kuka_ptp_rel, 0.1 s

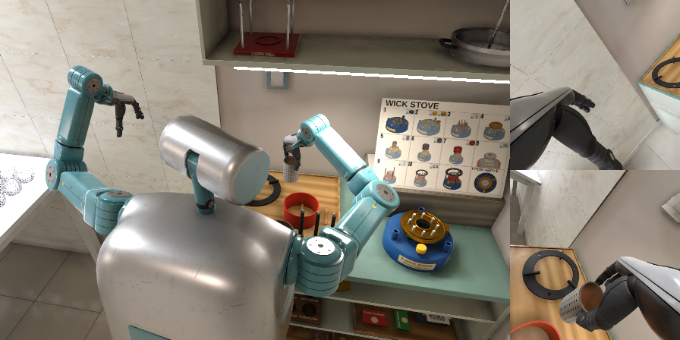R joints 86 25 -62 86 67 -74 14, 598 -64 198, 1 0 -100, 75 66 1, 34, tips 15 12 124, 15 78 125, 6 45 64. L joints 68 67 -2 107 74 -115 18, 432 449 357, 0 0 -100, -100 0 0, 96, tips 15 12 123, 21 -106 124, 4 -106 125. Torso joints 270. Base. Camera -368 -271 940, 74 26 -62, 32 -95 -2

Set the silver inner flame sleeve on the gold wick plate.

R: PTP_REL {A1 -0.63, A2 3.56, A3 1.43, A4 2.17, A5 1.68, A6 -0.67, A7 -1.52}
R: GRIP(18.9)
